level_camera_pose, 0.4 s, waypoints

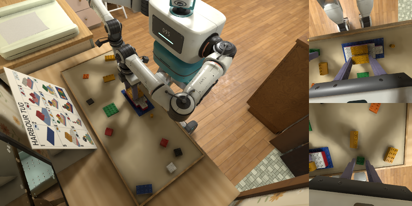R -180 764 736, 0 100 0, -33 0 95, 42. L -100 743 538, 0 100 0, 57 0 -82, 63. Base. Camera 816, 2 84 54, 100 -2 0
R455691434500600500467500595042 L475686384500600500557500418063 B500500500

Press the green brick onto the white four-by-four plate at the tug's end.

R455695434500600500467500595042 L476687385500600500557500418053
